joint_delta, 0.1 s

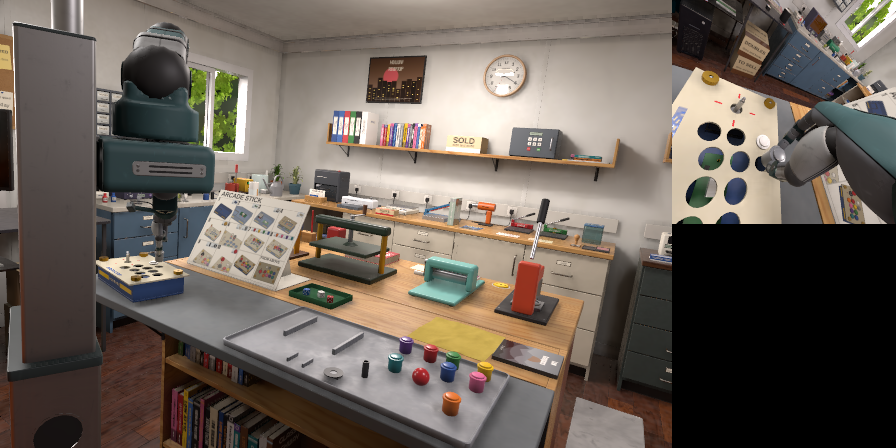R joints -73 64 108 -28 0, 197 509 109, 0 0 -100, 29 96 0, 11, tips 15 29 124, 15 65 125, 7 45 63. Torso joints 860. Base. Camera -138 -836 452, 58 80 -16, 82 -57 9

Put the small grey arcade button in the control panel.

R500505499496500489t501508498i501491498m500500500 B500500500
